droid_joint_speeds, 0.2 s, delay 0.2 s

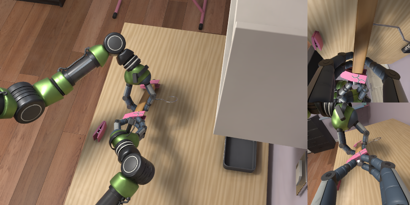R joints -2 6 109 70 -84 52, 606 -26 164, 71 53 -46, 53 -83 -14, 9, tips 0 -13 145, 12 13 146, -12 13 146. L joints -4 41 61 55 -83 151, 675 23 129, -33 -48 -81, 68 -72 15, 22, tips 0 20 145, 12 -18 146, -12 -19 146. Torso joints 557. Base. Camera 206 -619 1308, 36 44 -82, 76 -65 -1

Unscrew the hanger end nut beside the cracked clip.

[-0.23, 0.11, 0.17, -1.27, -0.55, -1.48, 1.00, 0.000, 0.000, 0.000, 0.000, 0.000, 0.000, 0.000, 0.000, 0.000, 0.00, 0.00, 0.00, 0.00, 0.00, 0.00, 0.94, 0.000, 0.000, 0.000, 0.000, 0.000, 0.000, 0.000, 0.000, 0.000, 0.000, 0.000, 0.000, 0.00]
